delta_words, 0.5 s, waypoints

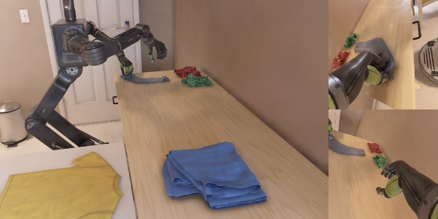R -53 392 1564, 9 98 15, 54 -18 83, 43, tips 15 18 124, 21 76 125, 4 76 125, -12 76 122, -28 78 109. L -300 627 2026, 0 100 -1, -71 1 71, 15, tips 15 -31 124, 21 -61 125, 4 -61 125, -12 -63 121, -28 -63 109. Base. Camera 1423, -1 41 91, 100 2 0

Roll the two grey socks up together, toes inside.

R right 0t500500500i500501500m500501500r500500500l500500500 L right 4 down 3 near 4 tipaway 0 close 15t500492500i500509500m500509500r500508500l501510500 B500500500
